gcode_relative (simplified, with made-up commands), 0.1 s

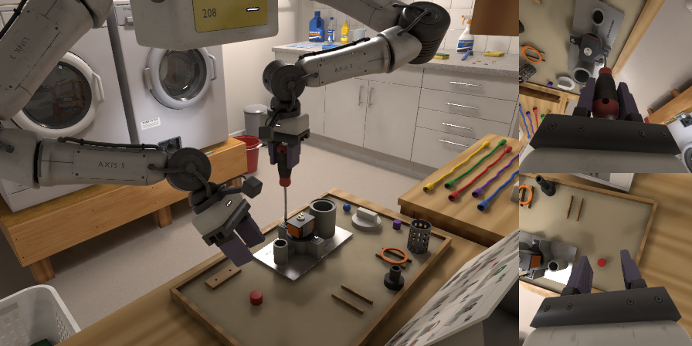R 348 -225 163, 55 25 -80, 42 -91 0, 46. L 246 -14 235, 0 0 -100, -98 -20 0, 33. Base. Camera 761 -579 570, -65 62 -43, 70 71 -4

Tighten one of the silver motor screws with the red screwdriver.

T2 G91 G1 X0.3 Y-0.3 Z1.0 A0.1 B0.1 C9.3 S0.0
